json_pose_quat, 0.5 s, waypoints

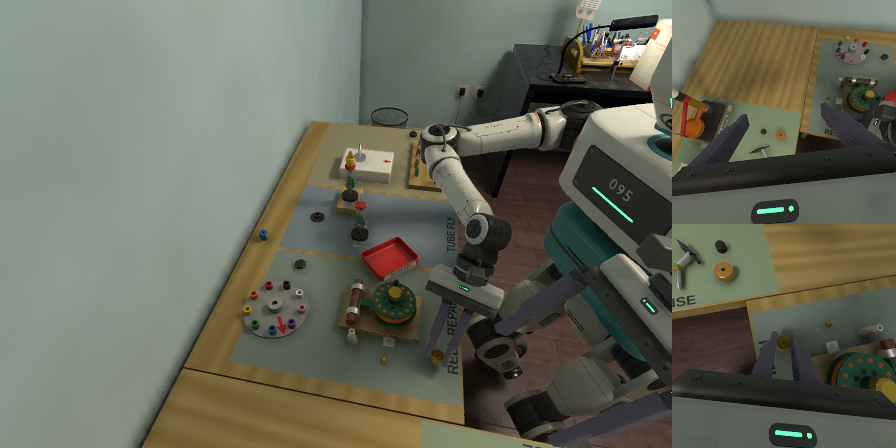R 487 100 34, 39 40 -83, 72 -70 0, 23. L 473 259 271, 61 -5 -79, -8 -100 0, 128. Base. Camera 744 415 729, -14 -71 -69, -98 21 -2
{"right": {"position": [0.487, 0.100, 0.034], "rotation": [0.115, -0.881, -0.371, -0.271], "gripper": 0.023}, "left": {"position": [0.473, 0.259, 0.271], "rotation": [0.013, 0.945, -0.040, 0.325], "gripper": 0.128}, "base": [0.000, 0.000, 0.000]}

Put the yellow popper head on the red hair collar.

{"right": {"position": [0.489, 0.075, 0.119], "rotation": [0.114, -0.881, -0.372, -0.270], "gripper": 0.017}, "left": {"rotation": [0.014, 0.946, -0.043, 0.322]}}
